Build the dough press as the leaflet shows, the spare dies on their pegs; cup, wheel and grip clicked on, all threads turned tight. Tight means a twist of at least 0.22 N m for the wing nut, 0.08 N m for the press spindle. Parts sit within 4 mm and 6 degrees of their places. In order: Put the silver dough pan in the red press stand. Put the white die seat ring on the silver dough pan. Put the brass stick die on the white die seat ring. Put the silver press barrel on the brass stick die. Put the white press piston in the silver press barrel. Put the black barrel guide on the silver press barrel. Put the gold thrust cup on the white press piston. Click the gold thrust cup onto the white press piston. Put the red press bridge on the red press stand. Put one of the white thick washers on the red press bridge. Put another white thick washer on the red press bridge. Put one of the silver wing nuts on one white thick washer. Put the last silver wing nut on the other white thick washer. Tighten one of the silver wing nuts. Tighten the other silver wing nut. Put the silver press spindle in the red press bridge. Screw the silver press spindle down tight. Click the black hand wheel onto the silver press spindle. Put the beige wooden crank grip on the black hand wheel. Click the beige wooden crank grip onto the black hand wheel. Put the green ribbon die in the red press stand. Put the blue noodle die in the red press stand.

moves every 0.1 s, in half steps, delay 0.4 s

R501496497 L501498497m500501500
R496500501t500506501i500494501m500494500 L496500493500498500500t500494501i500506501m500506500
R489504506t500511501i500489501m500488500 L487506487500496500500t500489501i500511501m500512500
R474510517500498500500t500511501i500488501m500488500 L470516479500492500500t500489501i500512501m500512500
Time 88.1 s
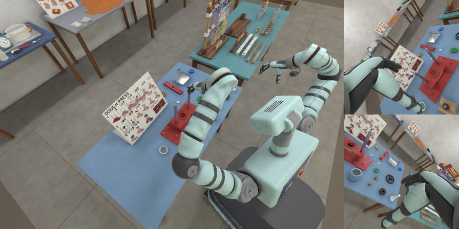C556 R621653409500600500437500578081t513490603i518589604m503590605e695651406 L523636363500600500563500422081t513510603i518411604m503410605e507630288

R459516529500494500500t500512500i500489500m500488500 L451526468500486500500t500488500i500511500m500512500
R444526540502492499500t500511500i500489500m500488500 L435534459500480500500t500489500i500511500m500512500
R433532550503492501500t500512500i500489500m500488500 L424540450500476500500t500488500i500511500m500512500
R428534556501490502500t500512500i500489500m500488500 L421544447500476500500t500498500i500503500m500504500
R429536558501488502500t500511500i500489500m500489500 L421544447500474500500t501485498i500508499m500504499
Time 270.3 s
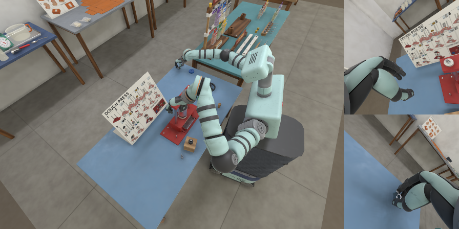C556 R503746542500600500423500564009t512528604i518550605m503549605e595695513 L499657362500600500600500498033t512483604i517438605m504438605e543647297

R501430422500468500500t502511497m500496498
R500430418497468499500i499492498
R499432416497468499500i499492497
R500434413500468500500
R500436413500466500500
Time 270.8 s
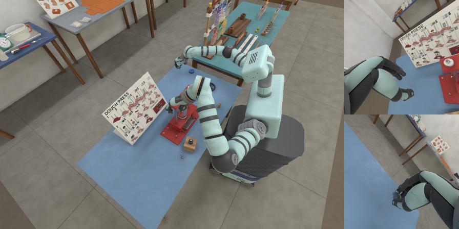C556 R503733528500600501411499545008t512528604i518550605m503549605e599690516 L499657362500600500600500498033t512483604i517438605m504438605e543647297

R500436413497466499500
R500438411497466499500
R500440411498466501500e473474482
R500440411498466501500
R500440411500466500500
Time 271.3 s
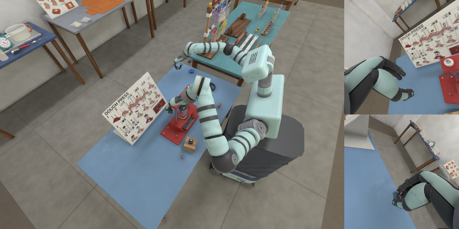C556 R502715505500600501401500515008t512529604i518549605m503549605e598684516 L499657362500600500600500498033t512483604i517438605m504438605e543647297

R500440411500466500500
R499442416498468501500
R500448426498472501500
R500458439500476500500
R502470457500484500500
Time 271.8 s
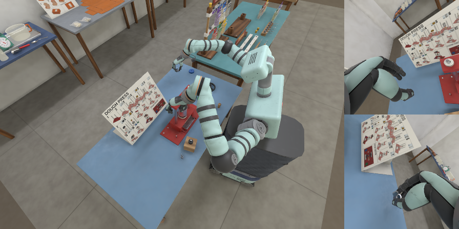C556 R501699480500600501402500482008t512529604i518549605m503549605e591676511 L499657362500600500600500498033t512483604i517438605m504438605e543647297

R502480474500490500500
R503488490
R504494499498500501500
hold
hold
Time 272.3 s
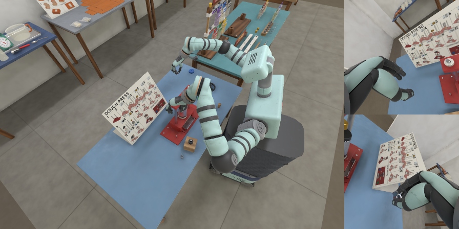C556 R501688463500600500408500461008t512529604i518549605m503549605e584671503 L498658362500600500600500498033t512483604i517438605m504438605e543647297

hold
hold
R503498501
hold
R503498501
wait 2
R503494501 L504494501
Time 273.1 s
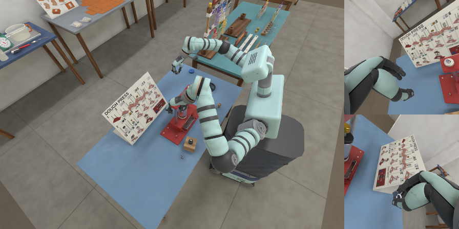C556 R501688462500600500408500460008t512529604i518549605m503549605e583671503 L498657362500600500600500498033t512483604i517438605m504438605e543647297

R504480501e499490492 L506482500e499488503
R508462497501500502500e504474486 L508464499501500502500e504470501
R509446497e506460481 L509448497e509454501
R508442499e502458476 L509444497e506452504
R504450501e500460475 L504450501e504452507
R499464503e501466478 L499460503e504456505
R497470503e501470477 L495466504e502460506
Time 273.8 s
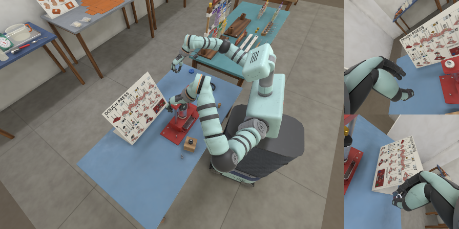C556 R501683462499600500408499460008t512529604i518549605m503549605e584667501 L499654362499600500600501498033t512483604i517438605m504438605e544644297

R499478503e501476478 L497474503e503460501
R501492502500500500500e499490484 L499488503500500500500e501474502
R502502499 L501500502
hold
R499496503 L501496502500500500500
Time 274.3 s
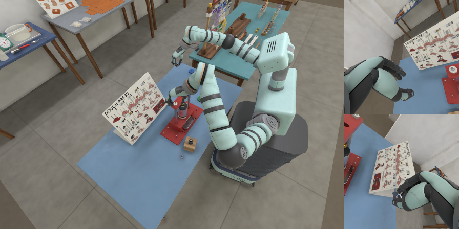C556 R501671462500600500408500460008t512529604i518549605m503549605e585656496 L499641361499600500600501498033t512483604i517438605m504438605e546630298

R503492501500500500500
L506492500
B495503500
B485510500
B472519500
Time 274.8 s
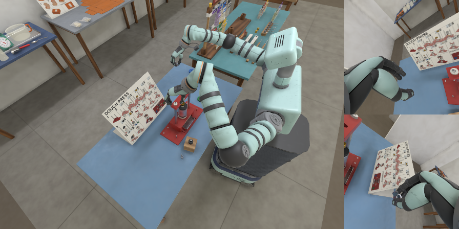C556 R500671463500600500408500460008t512529604i518549605m503549605e586655494 L498641362500600500600500498033t512483604i517438605m504438605e547627297

B462525500
B458529500
B458529500
R497502503 B463525500
B473518500
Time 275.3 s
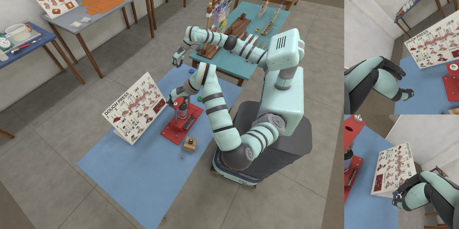C556 R504671458500600499408500460008t512529604i518549605m503549605e590655488 L502640357500600499600500498033t512483604i517438605m504438605e551627290

L495500516 B487509500
hold
hold
hold
hold
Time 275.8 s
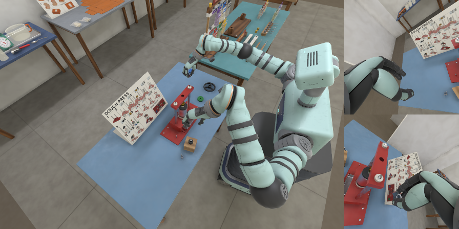C556 R519669433500600501408500460008t512529604i518549605m503549605e603655466 L517640332499600501600501498033t512483604i517438605m504438605e564627270

hold
hold
hold
hold
hold
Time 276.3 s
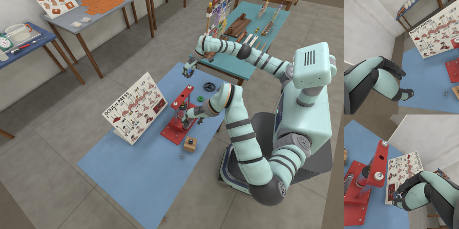C556 R518671435500600500408500460008t512529604i518549605m503549605e604655466 L516640334500600500600500498033t512483604i517438605m504438605e565627269

R504496499
R505492490
R504486482
R501482466
R498480452
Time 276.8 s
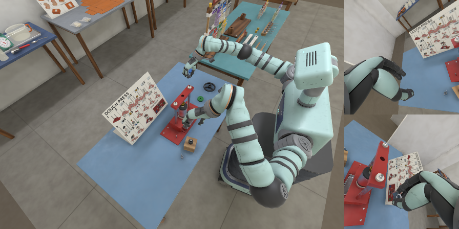C556 R519671434500600500408500460008t512529604i518549605m503549605e604655466 L516640334500600500600500498033t512483604i517438605m504438605e565627269

R499488448
R502496451
R504502467
R504506482500498500500
R504510494
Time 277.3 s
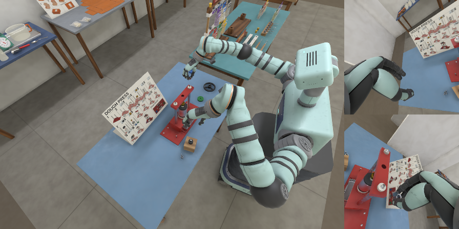C556 R518668427500600500408500460008t512529604i518549605m503549605e602652463 L517640333500600500600500498033t512483604i517438605m504438605e565627269

R504510501
R503506503
R503502501
hold
hold
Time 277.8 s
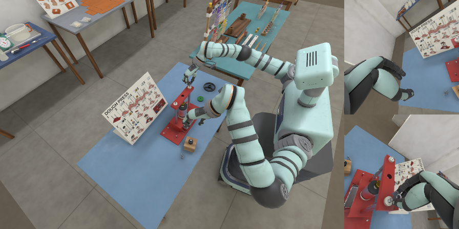C556 R518669419500600500409500459008t512529604i518549605m503549605e600653460 L517640333500600500600500498033t512483604i517438605m504438605e565627269

hold
R506498500
R508500497498500501500
R506502498
R503504501
R503504501
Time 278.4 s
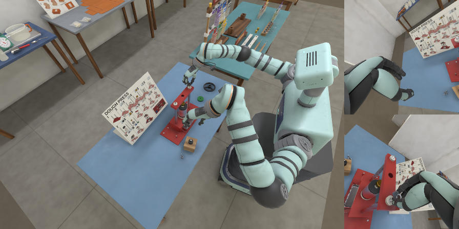C556 R518671419500600500409500459008t512529604i518549605m503549605e600654460 L517640333500600500600500498033t512483604i517438605m504438605e565627269

R504504501
R504504501
R503504501
hold
R504498499
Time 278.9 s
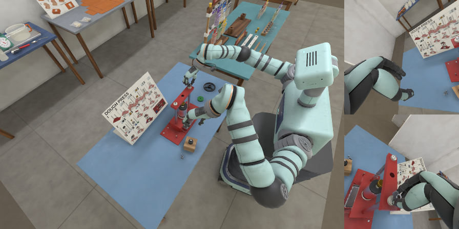C556 R519672418500600499409500459008t512529604i518549605m503549605e600655461 L517640333500600500600500498033t512483604i517438605m504438605e565627269

Rt500508498i499494498m501498499
hold
R502498499500508500500t501510497
R503498501500544500500
R503498501500580500500t502512496i500493498m500497499
R502498499502596499500
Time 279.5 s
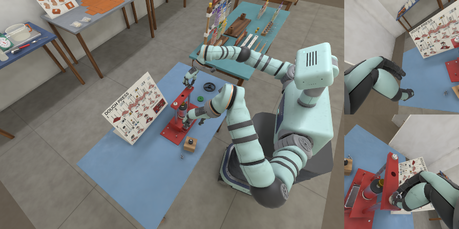C556 R519674418500600499409500459008t512528605i517549605m503549605e600656461 L517640333500600500600500498033t512483604i517438605m504438605e565627269

R501498502500592500500
R501498502501556502500t504511497m500495498
R501496502501520502500
R503498503
hold
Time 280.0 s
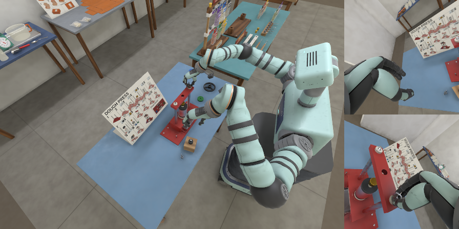C556 R519674418501600500400501510008t511529604i518549605m504550605e600648459 L517640333499600500600501498033t512483604i517438605m504438605e565627269

hold
Rt503509497i500495498m500498499 L503508501
R503496501t501503499i500498499m500499499 L501524502
Rt500499500i500501500m500501500 L495548504
R503494501t500499500m500501500 L491570505
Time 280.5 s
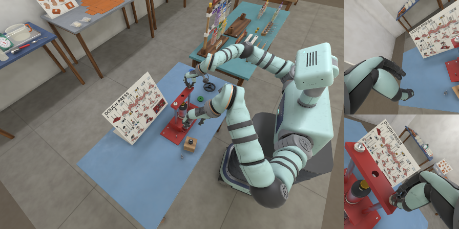C556 R518674418499600500406499535008t512528605i518548605m503549605e599645456 L517640333500600500600500498033t512483604i517438605m504438605e565627269

R503486501t500498500i500502500m500502500 L491588503
R504476501t500498500i500503500m500503500 L489600504
R504468501t500495500i500507500m500506500 L489604504
R504464501t501491500i500511500m500511500 L489604506
R506472506t501487500i500515500m500515501 L489604506
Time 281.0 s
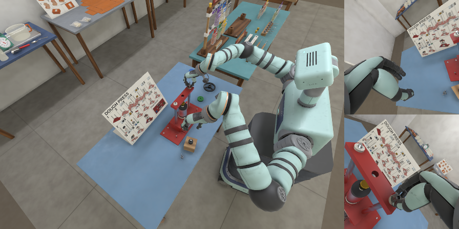C556 R518673418500600500406500535011t511526605i518550605m503550605e599645456 L515651334500600500600500498033t512483604i517438605m504438605e564631267

R511478513t501489500i500513500m500513501 L489604506
R522476526i500508500m500508500 L489604506
R534468539 L489606504
R550460553 L489604504500500500500
R562456564499500498500 L489604504e476542517
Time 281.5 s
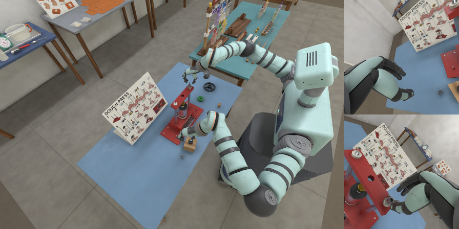C556 R518666419500600500406500535031t512517605i518561605m503561605e599641455 L511681335500600500600500498033t512483604i517438605m504438605e562640264

R567456568 L491604505e477542518
R567458568 L491602505e477548520
R571460567 L492592503e480546522
R574464568 L498578501
R574468570 L500554500
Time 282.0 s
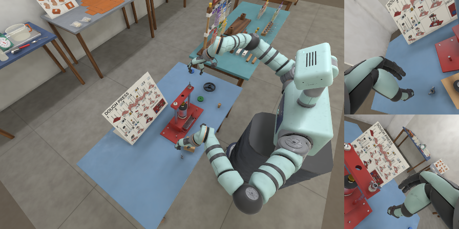C556 R529658430499600500406499535046t512510605i518568605m503569605e608637466 L507712336500600500600500498033t512483604i517438605m504438605e557651267

R574468570 L501530502
R576470567 L503512501
R576470567
R576470567 L502496499
R574472564
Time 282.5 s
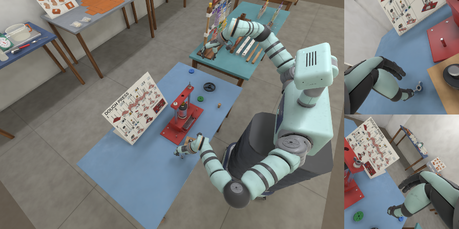C556 R548648449499600500406499534046t512510605i518568605m503569605e628634480 L505736337500600500600500498033t512483604i517438605m504438605e552662271

R566476558
R554480547
R538486531
R523490518
R511494507
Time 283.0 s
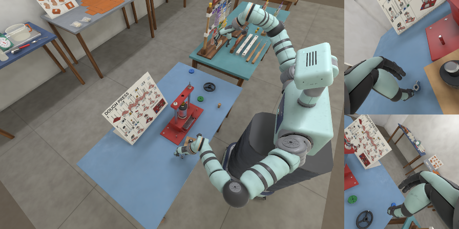C556 R568640468499600500406500534046t512510605i518568605m503569605e649634487 L505738337500600500600500498033t512483604i517438605m504438605e552663271

hold
hold
hold
hold
R503496497
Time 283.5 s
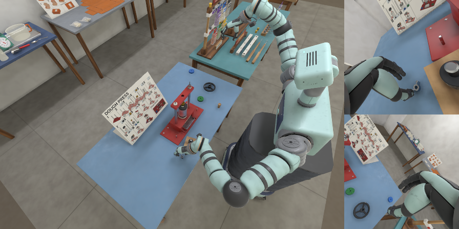C556 R577638476500600500406500534046t512510605i518568605m503569605e658634489 L505738337500600500600500498033t512483604i517438605m504438605e552663271

hold
R501496497
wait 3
L502522499t500495500i500505500m500505500
L502548499
L501548497t500495500i500505500m500505500
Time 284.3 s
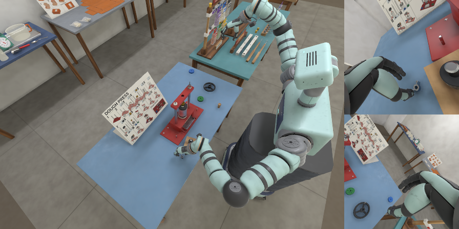C556 R577638476500600500406500534046t512510605i518568605m503569605e658634489 L505738337500600500600500498033t512483604i517438605m504438605e552663271

L502536499t500496500i500505500m500505500
L502522499t500496500i500505500m500505500
L502512499t500496500i500505500m500505500
L502504499t500496500i500505500m500505500
Lt500496500i500505500m500505500
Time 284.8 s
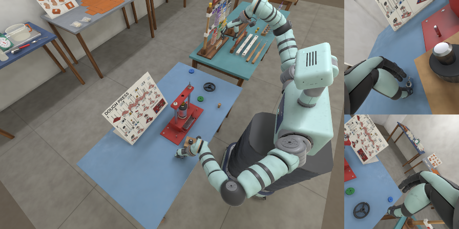C556 R577638476500600500406500535046t512510605i518568605m503569605e658634489 L505747337500600500600500498023t512479604i517443605m504443605e551668273

Lt500496500i500506500m500505500
Lt500501500i500501500m500505500
Lt500499499i500503499m500500499
Lt501494498i500505498m500501499
Lt501488497i500507498m500501499
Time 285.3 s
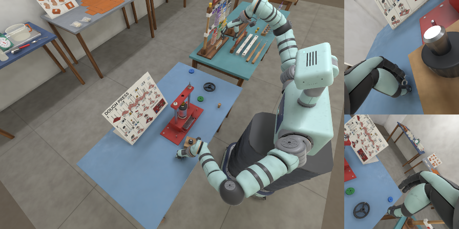C556 R577637476500600500406500535046t512510605i518568605m503569605e658634489 L505750337500600500600500498012t512474605i517449606m504450605e551671274

Lt501487497i500507498m500503499
hold
Lt501490497i499508497
L502496499
L502486499
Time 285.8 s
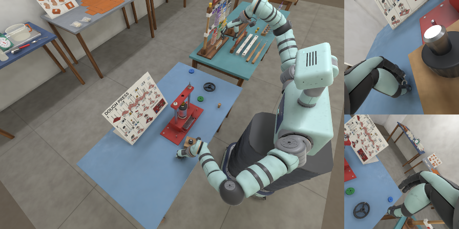C556 R577638476500600500406500535046t512510605i518568605m503569605e658634489 L505750337500600500600500498009t513473604i518451606m503451605e551671274

L502472499
L501452504
L499432511
L499414522500498500500e495458510
R502498499 L496404533499496498500e490456520
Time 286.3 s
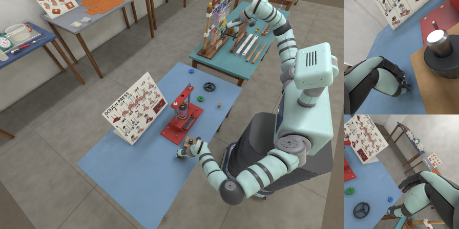C556 R577638476500600500406500535046t512510605i518568605m503569605e658634489 L505748337500600500600500498008t513472604i518451605m503452605e551670273

L495402542499496498500e487462525
L496404546500496500500e486464532
L495402546500496500500
L495402546500496500500
L495404546500496500500
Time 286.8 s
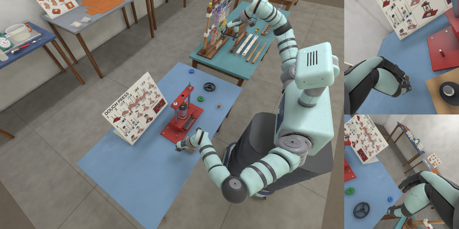C556 R577638476500600500406500535046t512510605i518568605m503569605e658634489 L504727343500600500600500500008t513472604i518451605m503452605e551660274

L495406548500496500500
L495406548500496500500
L494406551501496502500
L493406553501494502500
L493410555500494500500
